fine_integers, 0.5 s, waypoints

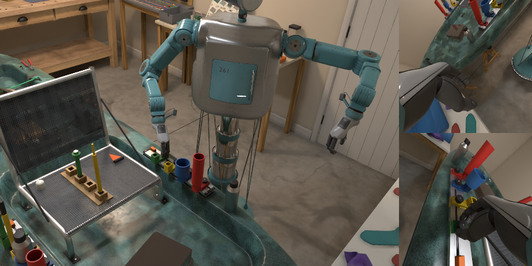R 327 -254 32, 0 0 -100, 90 44 0, 21, tips 15 28 124, 24 64 125, 7 64 126. L 364 459 245, -24 20 -95, -73 61 31, 40, tips 15 -19 124, 24 -74 125, 6 -74 126. Base. Camera 1652 123 1066, -82 -14 -55, -21 98 6
32730,-25438,3183,-16539,-26654,-39,2089,1524,2838,12429,2357,6408,12515,653,6445,12562,36386,45892,24544,12638,-26981,-4300,3979,1538,-1920,12439,2351,-7417,12539,603,-7380,12557,0,0,0

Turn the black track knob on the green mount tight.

32678,-25447,3103,-5387,-30938,21,2957,1543,2320,12448,2415,6764,12521,651,6897,12597,36395,45891,24522,12639,-26981,-4301,3972,1553,-1975,12403,2356,-7423,12537,596,-7316,12511,4,-9,1
